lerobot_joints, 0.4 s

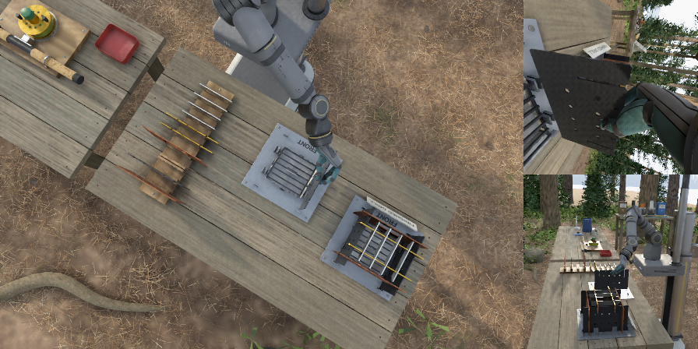R joints -11 42 52 104 47 -27 -130, 436 443 940, 75 6 -66, -4 100 5, 0, tips 11 34 104, 17 42 105, 1 43 104. Torso joints 525. Base. Camera 636 361 1919, -12 -7 -99, -51 86 0
{"j1.pos": -11.2, "j2.pos": 41.9, "j3.pos": 51.6, "j4.pos": 103.7, "j5.pos": 47.1, "j6.pos": -27.2, "j7.pos": -129.7, "grip.pos": 0, "thumb_x.pos": 11.3, "thumb_y.pos": 34.0, "thumb_z.pos": 104.1, "index_x.pos": 17.3, "index_y.pos": 42.3, "index_z.pos": 105.1, "middle_x.pos": 1.2, "middle_y.pos": 43.5, "middle_z.pos": 104.2, "t1.pos": 524.8, "forward.pos": 0.0, "left.pos": 0.0, "turn_left.pos": 0.0}

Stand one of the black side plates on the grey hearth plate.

{"j1.pos": -12.4, "j2.pos": 44.2, "j3.pos": 51.1, "j4.pos": 103.2, "j5.pos": 44.9, "j6.pos": -29.6, "j7.pos": -128.1, "grip.pos": 0, "thumb_x.pos": 16.4, "thumb_y.pos": 66.0, "thumb_z.pos": 85.1, "index_x.pos": 15.5, "index_y.pos": 18.7, "index_z.pos": 90.9, "middle_x.pos": 4.7, "middle_y.pos": 32.6, "middle_z.pos": 97.8, "t1.pos": 525.0, "forward.pos": 0.1, "left.pos": 0.0, "turn_left.pos": 0.0}
